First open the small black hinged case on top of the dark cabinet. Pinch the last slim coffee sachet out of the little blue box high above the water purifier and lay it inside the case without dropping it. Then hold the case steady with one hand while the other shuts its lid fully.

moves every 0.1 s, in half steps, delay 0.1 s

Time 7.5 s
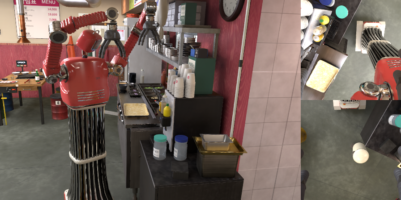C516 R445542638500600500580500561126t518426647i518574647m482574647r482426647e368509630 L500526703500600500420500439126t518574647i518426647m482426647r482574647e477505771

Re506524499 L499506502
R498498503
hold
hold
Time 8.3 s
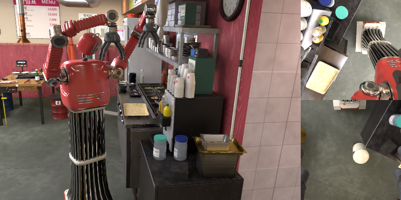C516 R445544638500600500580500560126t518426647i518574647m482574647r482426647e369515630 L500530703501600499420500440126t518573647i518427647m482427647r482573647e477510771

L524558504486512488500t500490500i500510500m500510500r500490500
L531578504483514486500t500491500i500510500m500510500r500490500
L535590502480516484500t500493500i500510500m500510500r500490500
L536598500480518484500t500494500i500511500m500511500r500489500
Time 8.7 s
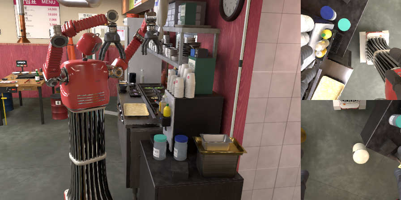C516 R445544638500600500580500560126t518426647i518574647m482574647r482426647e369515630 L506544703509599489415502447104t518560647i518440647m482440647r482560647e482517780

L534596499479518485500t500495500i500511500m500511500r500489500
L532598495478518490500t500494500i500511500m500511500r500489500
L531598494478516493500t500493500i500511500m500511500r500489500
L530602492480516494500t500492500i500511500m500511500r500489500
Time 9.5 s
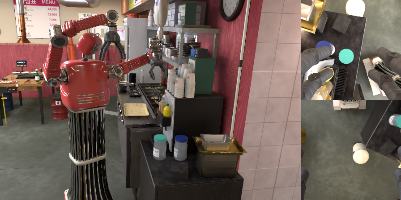C516 R445544638500600500580500560126t518426647i518574647m482574647r482426647e369515630 L519586698515590458405501469059t518542647i518467647m482467647r482533647e503560799

Re498500499 L517598475488514497500t500491500i500504500m500504500r500496500e536674469
L515598474491512496500t500490500e518658466
L514600476492510497500t500495500
L510598471496510495500i500502499m500502499r500498499
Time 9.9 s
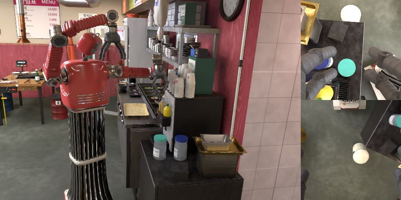C516 R445544638500600500580500560126t518426647i518574647m482574647r482426647e369515630 L523607693512586450402501478042t518530647i518472647m482472647r482528647e510593794

L508596467497508493500t500497500i500501500m500501500r500499500
L508598464498508492500
L507596461500506490500
L506594460502504489500
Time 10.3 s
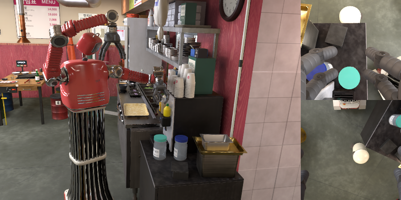C516 R445544638500600500580500560126t518426647i518574647m482574647r482426647e369515630 L525628685513584448401505484038t518527647i518473647m482473647r482527647e508609791

L504592459505504486500e499546470
L503592456504502483500e495562458
L503590453505500482500
L504594452509500480500
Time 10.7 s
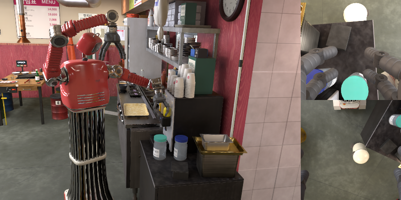C516 R445544638500600500580500560126t518426647i518574647m482574647r482426647e369515630 L526648676520584450402516487038t518527647i518473647m482473647r482527647e507618786

L504592452511500476500
L504590452514498476500
L505590450514496476500
L508590450515496474500e473566426
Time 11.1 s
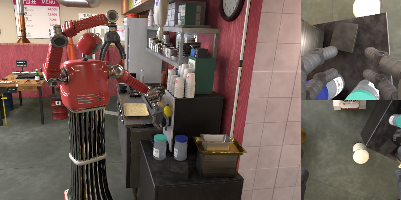C516 R445544638500600500580500560126t518426647i518574647m482574647r482426647e369515630 L528668666534584458406532489037t518527647i518473647m482473647r482527647e505632773

L510590451518496474500e471562422
L509574458519498476500e478542429
L507556466517498482500e501508442
L506548473515498486500e528472449
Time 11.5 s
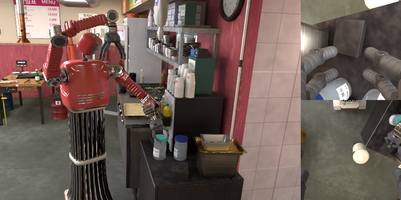C516 R445544638500600500580500561126t518426647i518574647m482574647r482426647e369515630 L530685656549581469413549492037t518527647i518473647m482473647r482527647e500644758

L508550474515496486500e542452442
L513558470517496485500e538452424
L514566466520498485500e519466409
L515568464523498484500e500482401
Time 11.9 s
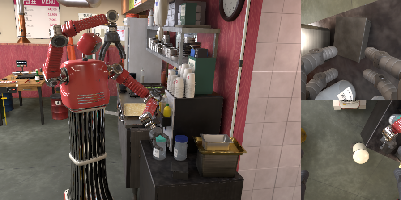C516 R445544638500600500580500560126t518426647i518574647m482574647r482426647e369515630 L532697650558579480419559497037t518527647i518473647m482473647r482527647e506636744

L514562466525498485500e484498404
L510552471521498490500e476506418
L506534480515498493500e479506446
L503514492
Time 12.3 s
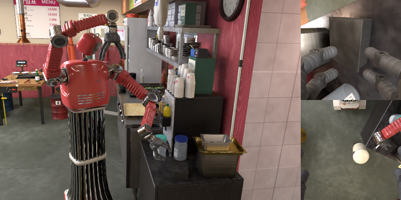C516 R445544638500600500580500560126t518426647i518574647m482574647r482426647e369515630 L536710643566575493425566505037t518527647i518473647m482473647r482527647e504635725

L500504500
hold
L499498502
hold
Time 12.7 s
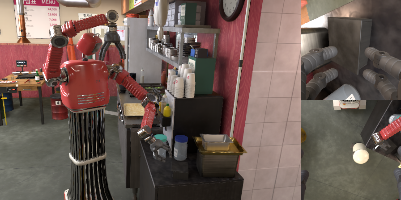C516 R445544638500600500580500560126t518426647i518574647m482574647r482426647e369515630 L536711643567574494426567506037t518527647i518473647m482473647r482527647e502635722

L500504500
L504512501e498496492
L512528501e497492483
L520542499500502500500e493492471
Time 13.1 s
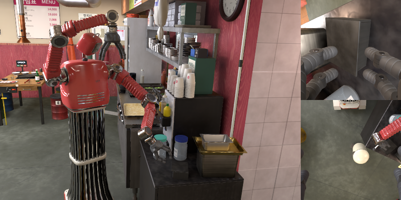C516 R445544638500600500580500561126t518426647i518574647m482574647r482426647e369515630 L537713643567574494426567506037t518527647i518473647m482473647r482527647e502635721

L523554499e489494463
L524552497e485496458
L526542498500500500500e486496461
L526526498e488494468
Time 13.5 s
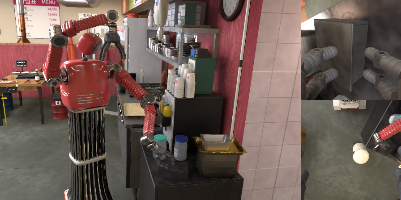C516 R445544638500600500580500560126t518426647i518574647m482574647r482426647e369515630 L542725642567574494426567507037t518527647i518473647m482473647r482527647e500634714

L527512499e493490475
L528502498e495492482
L524490500
L514478500
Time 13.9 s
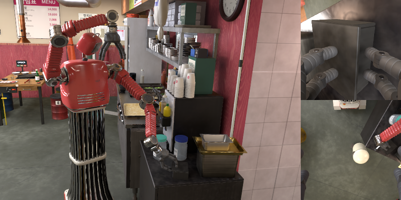C516 R445544638500600500580500560126t518426647i518574647m482574647r482426647e369515630 L548728641567574494426567507037t518527647i518473647m482473647r482527647e498632708

L509468501
L504464501499500497500
L510458500500500493500
L514454500501500488500
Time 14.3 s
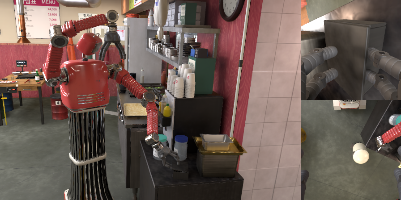C516 R445544638500600500580500560126t518426647i518574647m482574647r482426647e369515630 L550721641568573494427568507038t518527647i518473647m482473647r482527647e501629710

L520446499500500483500e518466495
L524442497498500479500e517456485
L536440498496500473500e512460482
L543444498498500472500e504470481
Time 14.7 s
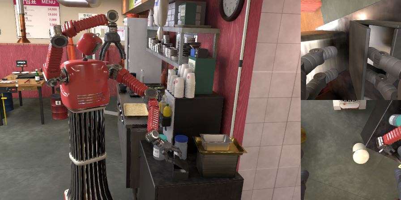C516 R445544638500600500580500560126t518426647i518574647m482574647r482426647e369515630 L555710640576564493436577506038t518527647i518473647m482473647r482527647e505622709

L548452497499500470500e494484477
L554464496498500472500e487500477
L548478497498500474500
L543486498499500477500
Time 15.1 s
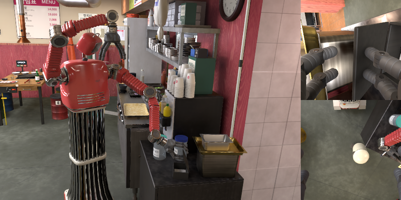C516 R445544638500600500580500560126t518426647i518574647m482574647r482426647e369515630 L566702640588547492453588505038t518527647i518473647m482473647r482527647e504618705

L536496498498500482500
L532500500499500484500
L524500500497500486500
L516500499498500489500e472518481
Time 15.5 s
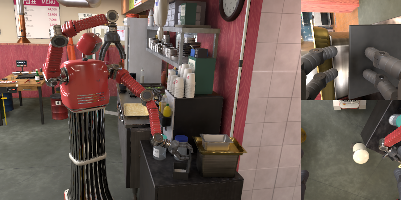C516 R445544638500600500580500560126t518426647i518574647m482574647r482426647e369515630 L574701639593535492465594504038t518527647i518473647m482473647r482527647e499624701

L510498500e482510483
L504496501499500497500
hold
hold
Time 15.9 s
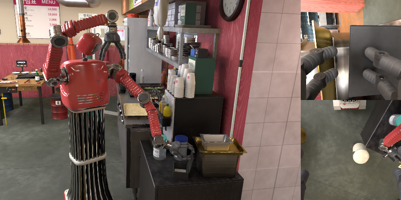C516 R445544638500600500580500560126t518426647i518574647m482574647r482426647e369515630 L576701639595531491469595503038t518527647i518473647m482473647r482527647e495626699

hold
hold
L499496502
L499494502
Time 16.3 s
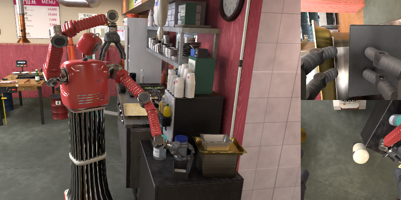C516 R445544638500600500580500560126t518426647i518574647m482574647r482426647e369515630 L575701639595531491469595503038t518527647i518473647m482473647r482527647e495626699

L499494502
Lr500501500
Lr500501500
Lr500501499
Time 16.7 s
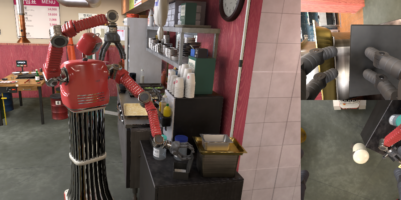C516 R445544638500600500580500560126t518426647i518574647m482574647r482426647e369515630 L575701639595531491469595503038t518527647i518473647m482473647r482527647e496626699

L499496502
L493488500498500499500
L486476500496500499500
L472458498491498499500r500499501
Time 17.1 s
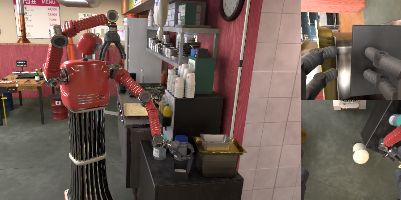C516 R445544638500600500580500560126t518426647i518574647m482574647r482426647e369515630 L574699638595531491469595502038t518527647i518473647m482473647r482528646e496625699

L463440497488496497500
L455424496485494497500
L449414497483494496500
L448406501482494495500
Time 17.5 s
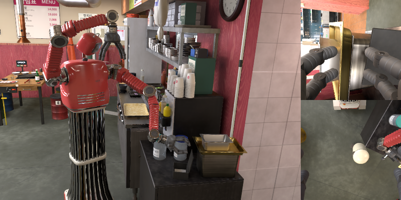C516 R445544638500600500580500560126t518426647i518574647m482574647r482426647e369515630 L566687638595529491471595493038t518527647i518473647m482473647r482527647e504615702

L451404505482494495500
L454400510481494496500
L459400513479494495500
L463400518480492494500e519438515
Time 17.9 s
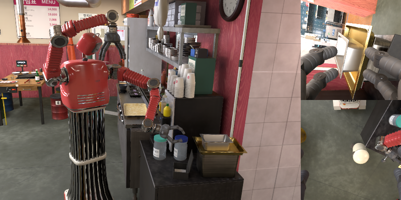C516 R445544638500600500580500560126t518426647i518574647m482574647r482426647e369515630 L556667639596525490474594479038t518527647i518473647m482473647r482527647e511602707

L466400521482492495500e515432513
L469398525481492496500e515438520
L472400530479494495500e512434521
L478400536480494494500e513432523
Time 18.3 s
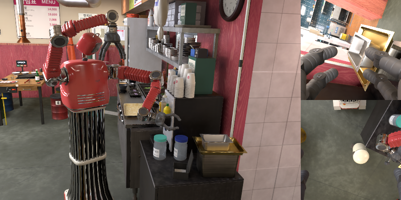C516 R445544638500600500580500560126t518426647i518574647m482574647r482426647e369515630 L550646644597521492477591464038t518527647i518473647m482473647r482527647e515589711

L481400538482492495500e510438531
L484400540481492496500e510444538
L488402543481494496500e506440538
L489402548480494494500e506438545
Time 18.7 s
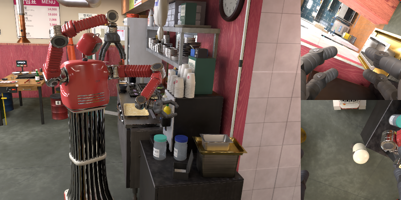C516 R445544638500600500580500561126t518426647i518574647m482574647r482426647e369515630 L546626651598517493482585451038t518527647i518473647m482473647r482527647e518576718

L489404551480492494500
L494406554481492496500
L499406555481494496500
L499410558482494495500
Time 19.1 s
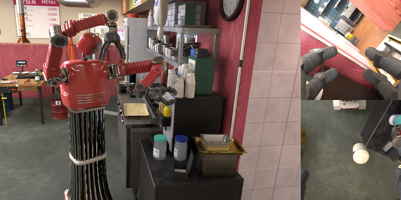C516 R445544638500600500580500560126t518426647i518574647m482574647r482426647e369515630 L545607662599513495487578438038t518527647i518473647m482473647r482527647e519565730

L500412560482492495500e498466567
L501412562482492495500e492460568
L504412566480494494500e490462575
L507418568481494496500e489472580
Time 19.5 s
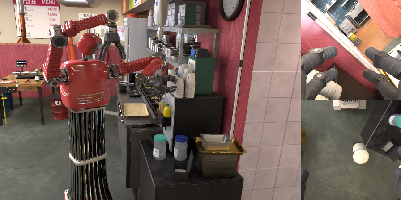C516 R445544638500600500580500560126t518426647i518574647m482574647r482426647e369515630 L545588674600510498492569428038t518527647i518473647m482473647r482527647e519558745

L507418571481494496500e488486584
L508422573482494495500e488502584
L510422574482494495500
L511426576482492495500
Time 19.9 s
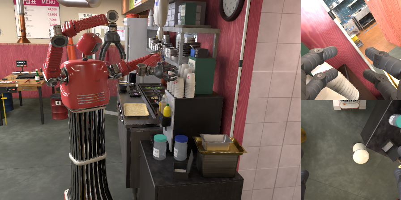C516 R445544638500600500580500560126t518426647i518574647m482574647r482426647e369515630 L547572689600507501496558419038t518527647i518473647m482473647r482527647e517554763

L511428576481492496500
L513430580479494495500
L514432582480494494500
L513436584482494495500
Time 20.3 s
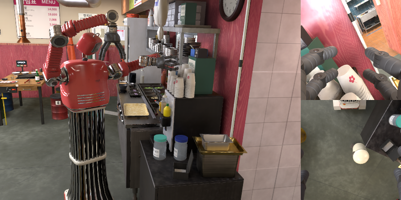C516 R445544638500600500580500560126t518426647i518574647m482574647r482426647e369515630 L550557706600505504501546411038t518527647i518473647m482473647r482527647e514561780

L514438585482494495500
L515440588479494495500
L515444591479492495500
L514448592482492495500
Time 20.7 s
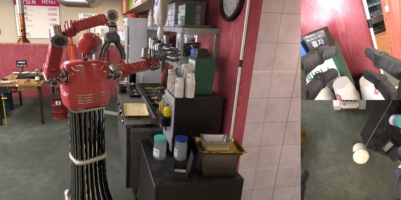C516 R445544638500600500580500560126t518426647i518574647m482574647r482426647e369515630 L553545724600503508506532406038t518527647i518473647m482473647r482527647e510572792

L513450594482494495500
Re502500501 L513456594479494495500e480548532
L514458597479492495500e480540530
L515462602479492495500e476540532
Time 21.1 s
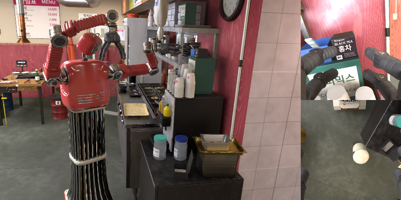C516 R445544638500600500580500560126t518426647i518574647m482574647r482426647e369515630 L556536743599502512511519402038t518527647i518473647m482473647r482527647e507583799

L511466600480494494500e474540531
L509476586482494495500
L507482571485494497500
L505486549489496498500
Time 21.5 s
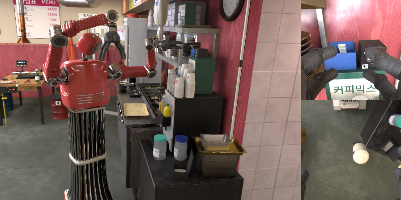C516 R445544639500600500580500560126t518426647i518574647m482574647r482426647e369515630 L559530763599501516516504401038t518527647i518473647m482473647r482527647e502591805

L503490531494498498500
L500494514497498498500
hold
hold
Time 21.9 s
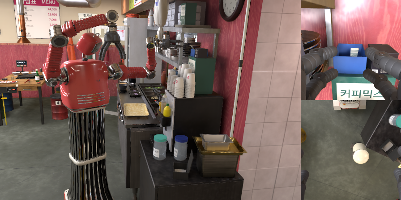C516 R445544638500600500580500560126t518426647i518574647m482574647r482426647e369515630 L560528768598500518518500402038t518527647i518473647m482473647r482527647e500594807

hold
hold
L506502502
L516508501
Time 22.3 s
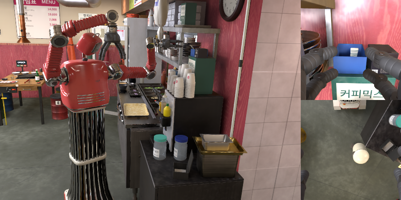C516 R445544638500600500580500560126t518426647i518574647m482574647r482426647e369515630 L560528768598500518518500402038t518527647i518473647m482473647r482527647e500594807

L530518502
L540524501
L547526503
L544524503
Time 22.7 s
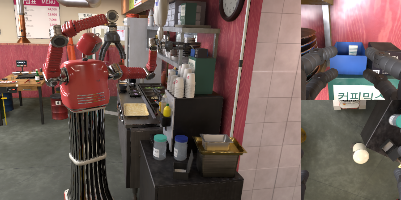C516 R445544638500600500580500560126t518426647i518574647m482574647r482426647e369515630 L567533768598500518518500402038t518527647i518473647m482473647r482527647e499596808

L538518504
L531510504
L528506505
L528504505e502506497
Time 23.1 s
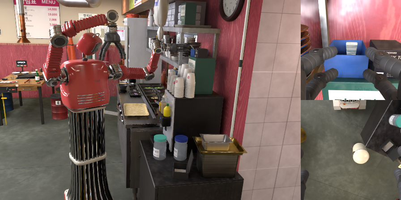C516 R445544638500600500580500560126t518426647i518574647m482574647r482426647e369515630 L575536769598500518518500402038t518527647i518473647m482473647r482527647e498597809

L527502506
L527500506
L523500506
L518500505
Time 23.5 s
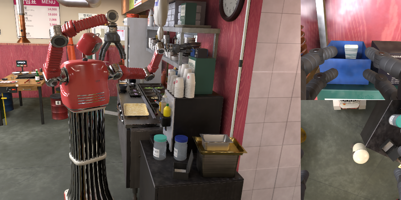C516 R445544638500600500580500560126t518426647i518574647m482574647r482426647e369515630 L581537770598500518518500402038t518527647i518473647m482473647r482527647e498598808

L511498502
hold
L499498502
hold
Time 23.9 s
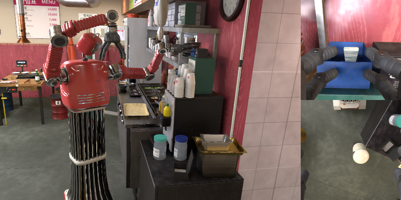C516 R445544638500600500580500560126t518426647i518574647m482574647r482426647e369515630 L583537770598500518518500402038t518527647i518473647m482473647r482527647e498597808

hold
hold
Lt500495500i500504500m500504500r500496500
Lt500494500i500506500m500506500r500494500
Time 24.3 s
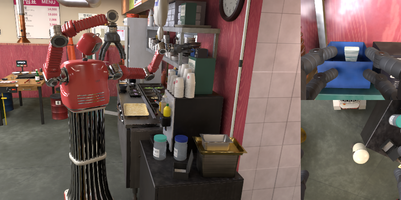C516 R445544638500600500580500560126t518426647i518574647m482574647r482426647e369515630 L583537770598500518518500402037t518526647i518473647m482473647r482527647e498597808

Lt500494500
Lt500494500i500506500m500506500r500494500
Lt500494500i500506500m500506500r500494500
Lt500494500i500506500m500506500r500494500
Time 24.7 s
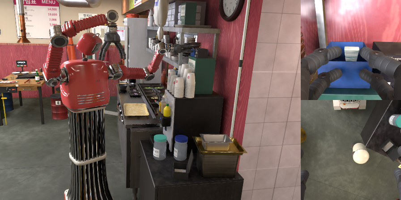C516 R445544638500600500580500560126t518426647i518574647m482574647r482426647e369515630 L583537770598500518518500402022t518518647i518480647m482480647r482520647e498597808

Lt500494500i500506500m500506500r500494500
Lt500499500i500501500m500506500r500494500
Lt500500499i500501499m500506499r500494499
Lm500506500r500494500
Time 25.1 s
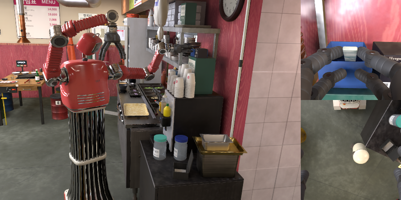C516 R445544638500600500580500560126t518426647i518574647m482574647r482426647e369515630 L583537770598500518518500402017t518515648i518483648m482487647r482513647e498597808

Lm500505500r500494500
Lm500505500r500495500
Lt500498499i500503499m500502499r500498499
Lt500494498i500508497m500506497r500494497
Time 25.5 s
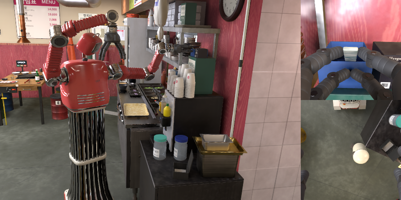C516 R445544638500600500580500560126t518426647i518574647m482574647r482426647e369515630 L583537770598500518518500402017t518516647i518483647m482493647r482507647e498597808

Lt500493498i500510497m500507496r500493496
hold
Lm500507497
hold
